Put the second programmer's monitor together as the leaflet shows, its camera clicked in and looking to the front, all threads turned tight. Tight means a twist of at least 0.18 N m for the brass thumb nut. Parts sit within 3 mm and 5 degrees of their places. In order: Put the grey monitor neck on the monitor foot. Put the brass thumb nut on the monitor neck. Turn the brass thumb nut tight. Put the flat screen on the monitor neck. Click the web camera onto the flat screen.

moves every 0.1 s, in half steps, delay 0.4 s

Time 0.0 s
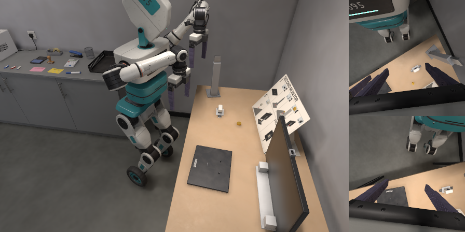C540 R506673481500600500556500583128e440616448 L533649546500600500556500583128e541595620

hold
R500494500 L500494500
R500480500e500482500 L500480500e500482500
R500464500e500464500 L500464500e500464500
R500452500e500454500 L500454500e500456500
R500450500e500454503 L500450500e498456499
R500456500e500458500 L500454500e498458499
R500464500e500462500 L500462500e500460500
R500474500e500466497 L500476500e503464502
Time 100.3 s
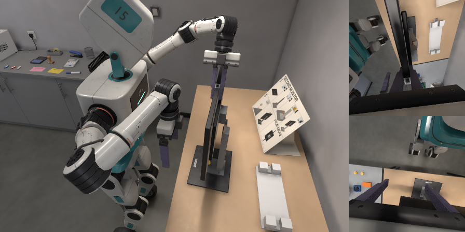C540 R497656384500600500521500598128e451605326 L542627425489591460597500474018e518594515

hold
hold
hold
hold
hold
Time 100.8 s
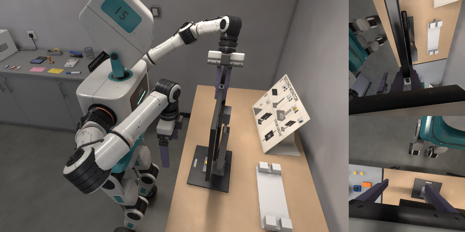C540 R497656384500600500521500598128e451605326 L545627424490591459597500475018e519594513

L496484505
hold
L496482502
hold
L496484502
L498486503
L500492503499500502500e497500500
L502498501e500502500
L502504501e502504504
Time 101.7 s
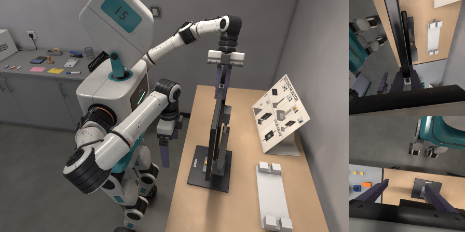C540 R497656384500600500521500598128e451605326 L545626424490591459597500475018e518594513

L500502503e502504507
L498500503e501504506
L498498503e500502503
L496494502e498500503
Le497496500
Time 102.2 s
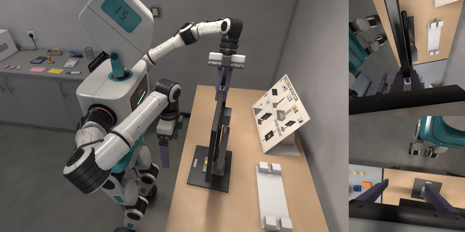C540 R497656384500600500521500598128e451605326 L546629424489591459597501475018e519595513

L498486503
hold
hold
L496494502
L496504502e502502504
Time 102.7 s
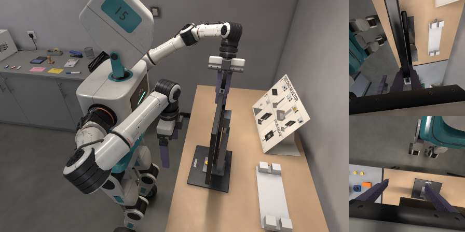C540 R497656384500600500521500598128e451605326 L546632424489591459597501475018e520597514

L498508503e501504508
L498506503e502504507
L498506503e502504507
L496508502e502504507
L498506503e501504506
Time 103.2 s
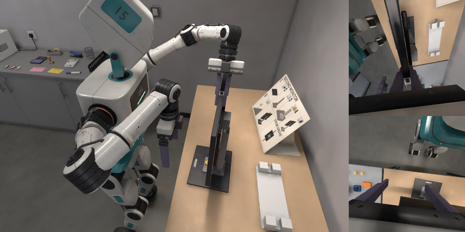C540 R497656384500600500521500598128e451605326 L546635424489591459597500475018e520597515

L498502503e500502503
L498494503e500500503
L498492503e499498502
Le499498502
L499492502499502502500
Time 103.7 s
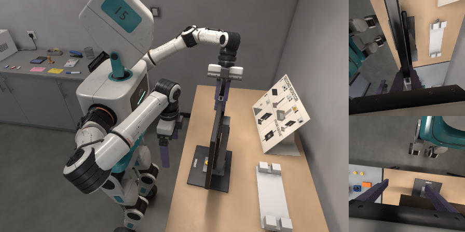C540 R497656384500600500521500598128e451605326 L546641424489591459597501475018e521600517

hold
hold
L499492502
hold
hold
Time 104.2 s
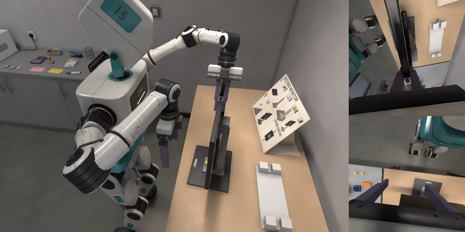C540 R496656384500600500521500598128e451605326 L546641424489591459597500474018e522600517

L498504499499500502524
hold
hold
hold
hold
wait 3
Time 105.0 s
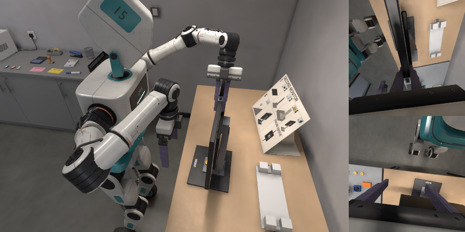C540 R496656384500600500521500598128e451605326 L546641424489591459597500474018e522600517

hold
hold
hold
hold
L502502501
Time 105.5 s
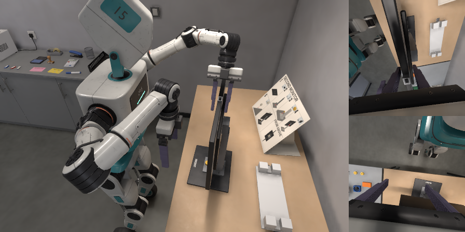C540 R496656384500600500521500598128e451605326 L545642424488590459597500474042e522601517

L503502500
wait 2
L500474500e490482493
L500446500
L497428500501498498500
L494428501
L481444505
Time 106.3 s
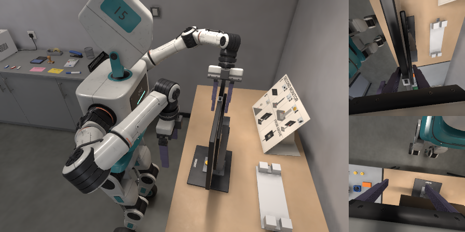C540 R496656384500600500521500598128e451605326 L546642424488590459596501474042e522601517

L464464510
L441482518e484480541
L423496525e482482557
L426512534504494498500
L443526542507488498540
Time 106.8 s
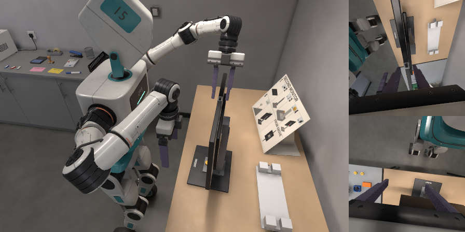C540 R496656384500600500521500598128e451605326 L544626424489591459597500475042e518594513

L467546553511480496500
L492562567515470494500
L513576578518462493500e479500560
L529584587516460495500e478506561
L536586591512460494500
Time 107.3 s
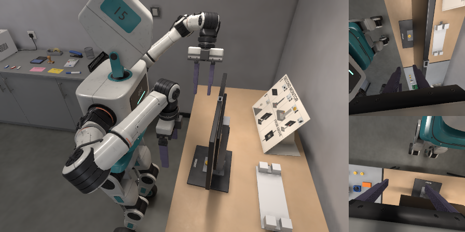C540 R496656384500600500521500598128e451605326 L527626432493592461598499479042e514590527

L541584592508460496500
L545580590506460499500
L548578589503462502500e484540561
L549578590502464501500e479542560
L546578591500462500500e478546559
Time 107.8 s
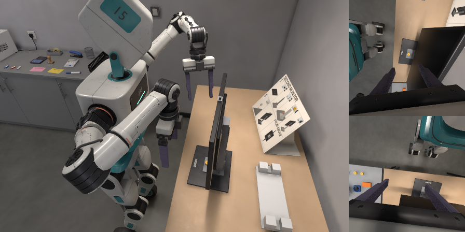C540 R496656384500600500521500598128e451605326 L530647454510596474599493513082e508592544

L546578591500462500500e477548553
L548576589500464500500
L548578589498464499500
L548578589498462499500
L548578589498462499500
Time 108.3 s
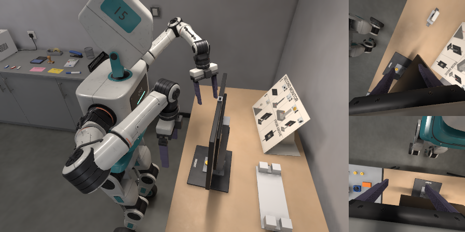C540 R496656384500600500521500598128e451605326 L543669478518596480587493548082e503604561

L549576590497462498500
L548576589495464496500
L548576589495464496500
L548576589495462496500e482540517
L546576588495464496500e490538510
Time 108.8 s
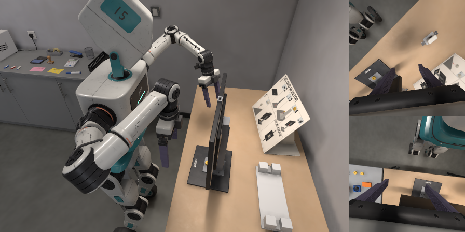C540 R496656384500600500521500598128e451605326 L556691503524596486565495575082e496619573

L542568580496468495500e492524507
L538558569496472495500
L528540549497478498500
L518524529498486499500
L510512513500494497500
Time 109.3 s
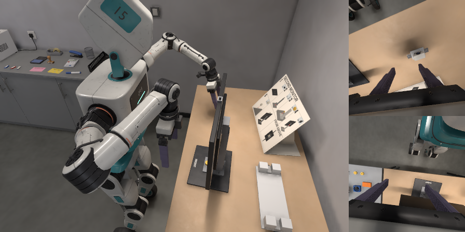C540 R496656384500600500521500598128e451605326 L569712528530595490536498593082e491630579

L504506505
hold
L500500500500500500500e498508503
hold
hold
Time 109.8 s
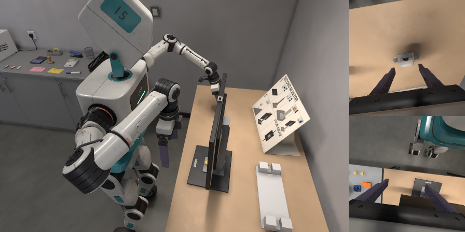C540 R496656384500600500521500598128e451605326 L575722540533594494519500598082e492632579

hold
hold
hold
L501498498
hold
hold
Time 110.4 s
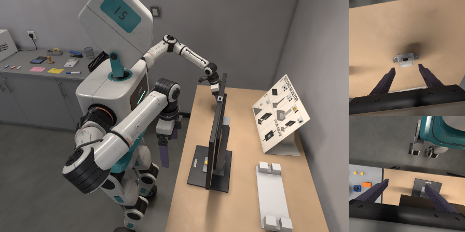C540 R496656384500600500521500598128e451605326 L575722540534594494519500598082e491634579

hold
L498516499
L498534499
L498540499
L500536500
L499530502
L497524500
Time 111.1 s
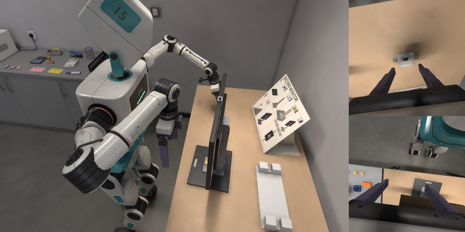C540 R496656384500600500521500598128e451605326 L575723540534594494519500598082e491634579

hold
L500502500
hold
L500500500500500500460
L500500500500500500460
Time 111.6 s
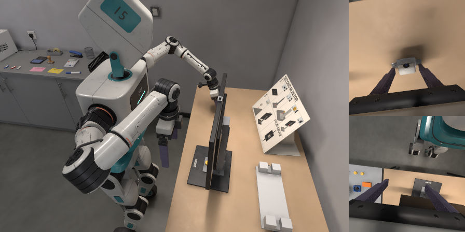C540 R496656384500600500521500598128e451605326 L575732539534594494519500598082e494636577

L500500500500500500460
L500500500500500500460
L500500500500500500460
L500500500500500500490
L500500500500500500490
L500500500500500500490
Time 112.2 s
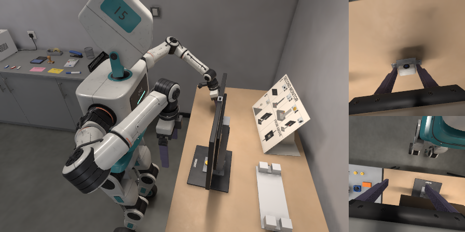C540 R496656384500600500521500598128e451605326 L575733539534594494519500598056e494636577

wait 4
L500476500
L498454499
L494442491
L489442482
L481436463
L473426447500502500500
L461418432
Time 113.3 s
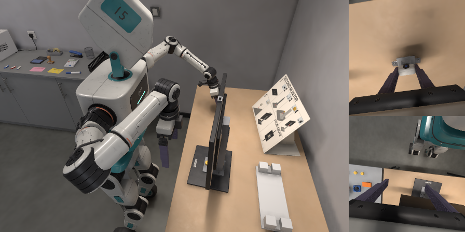C540 R496656384500600500521500598128e451605326 L575728539534594494519500598055e492635578

L454414422e502476497
L453414416500502500500e516472489
L454416415e521468486
L452418415499502502500
L452414415499502502500
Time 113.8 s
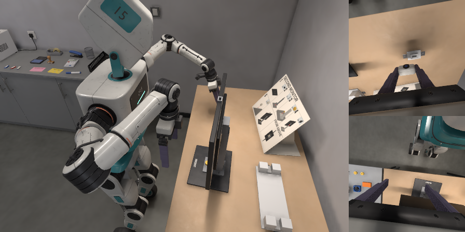C540 R496656384500600500521500598128e451605326 L569709528534594494520499598055e489632580

L453414414499502502500
L454416412
L455416410500502500500
L457414412500504500500e539432439
L460414411e532426431
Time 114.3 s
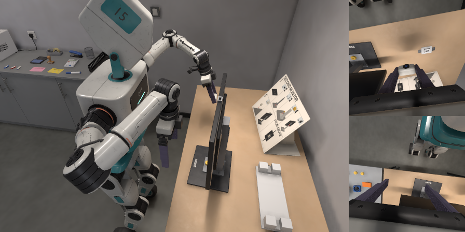C540 R496656384500600500521500598128e451605326 L556685505535593493521499598055e495623575

L462414411e527428425
L466416409e522432419
L472414408498502499500e514434415
L476414406e508438410
L483416404e503444404
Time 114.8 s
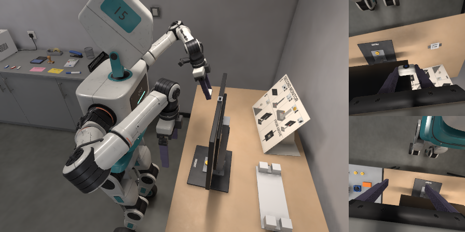C540 R496656384500600500521500598128e451605326 L544662481535593493523499597055e506606560

L492418401500502500500e498450400
L502422401e495458398
L513430404498502499500e492468398
L524438410e488480403
L530456427e492490418
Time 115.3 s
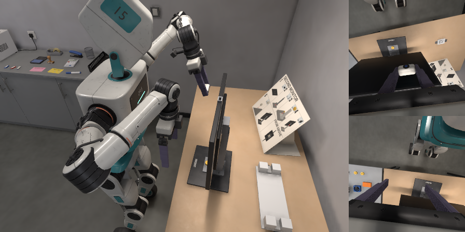C540 R496656384500600500521500598128e451605326 L536638456535593492523499597055e510588535

L534476445e496500439
L534496468e501506463
L531506483500502497500
L518504493
L507502498
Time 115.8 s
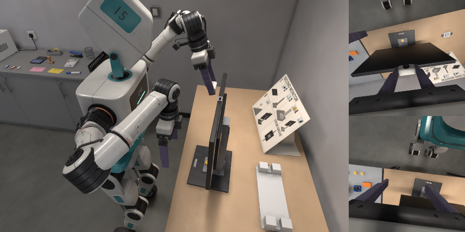C540 R496656384500600500521500598128e451605326 L540621431534594492525499597055e508581507

hold
hold
hold
hold
hold
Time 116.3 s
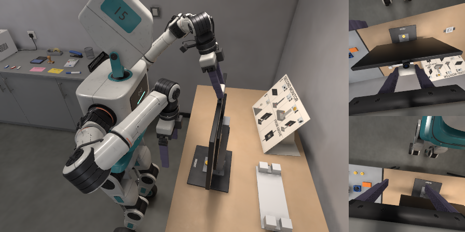C540 R496656384500600500521500598128e451605326 L546621426535593492525499597055e508582502

L501506498499500502500
L501512498
L503516500
L502514501498500499500
L500512500
L500510500
L503512500
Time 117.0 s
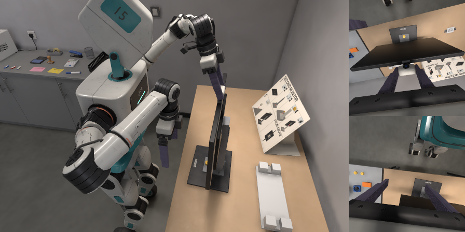C540 R496656384500600500521500598128e451605326 L547623426535593491525500597055e509583502

L503514500
L503512500
L504514498
L504520498
L506524499
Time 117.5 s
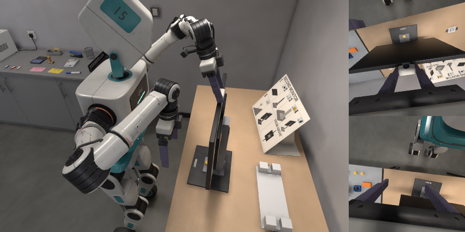C540 R496656384500600500521500598128e451605326 L547626426535593491526500597055e510584503

L507530498
L507532498
hold
hold
hold
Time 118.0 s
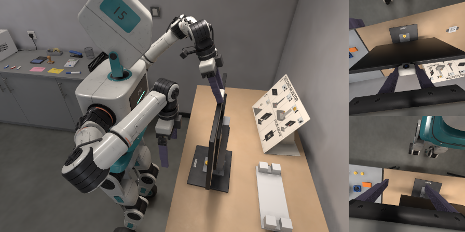C540 R496656384500600500521500598128e451605326 L547626426536593490525501597055e511584504

hold
L507526498
L506520499
L504512498
L503506500
L501500498
L500496500
L500494500
hold
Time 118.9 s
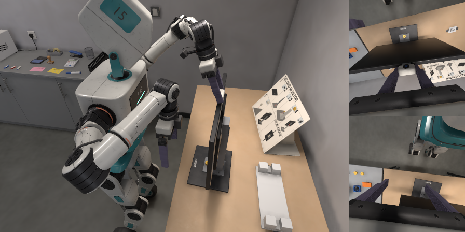C540 R496656384500600500521500598128e451605326 L547626426535593491525500597055e511584504

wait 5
L500496500
L500500500500500500530
hold
hold
hold
hold
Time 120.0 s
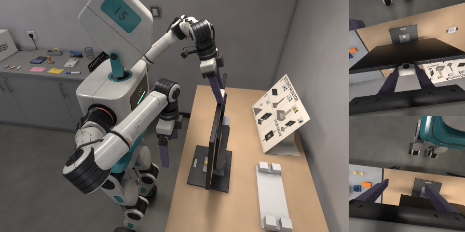C540 R496656384500600500521500598128e451605326 L547626426535593491525500597055e511584504

hold
L497498500
L490476503e486484499
L479454504
L463448509
L449456514
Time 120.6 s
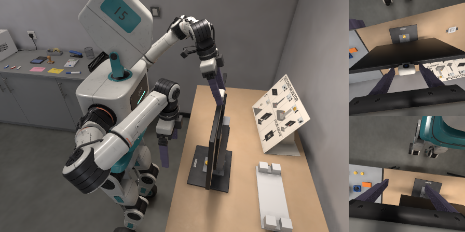C540 R496656384500600500521500598128e451605326 L547626426535593491525500597085e511584504

L437472520
L429490521
L439498517e483484522
L457500510
L478500506
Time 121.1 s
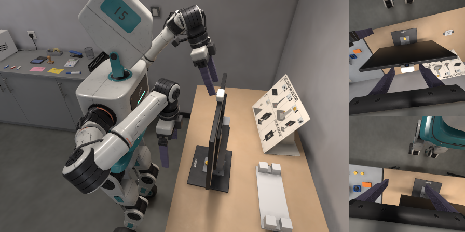C540 R496656384500600500521500598128e451605326 L538615429535593491525500597085e506579504

L493500502
hold
hold
hold
hold
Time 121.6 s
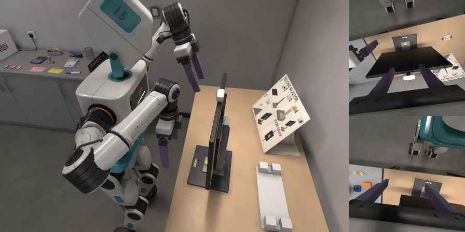C540 R496656384500600500521500598128e451605326 L525614432535593491525500597085e502576509

hold
hold
hold
hold
hold
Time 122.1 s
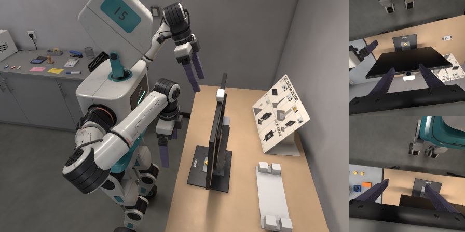C540 R496656384500600500521500598128e451605326 L526615432535593491525500597085e502576509

hold
hold
hold
hold
hold
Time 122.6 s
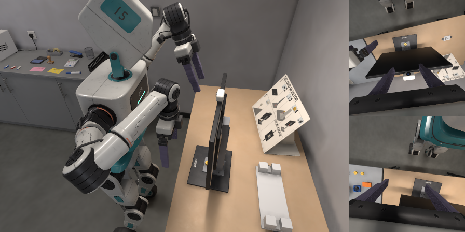C540 R496656384500600500521500598128e451605326 L526615432535593491525500597085e502576509

done
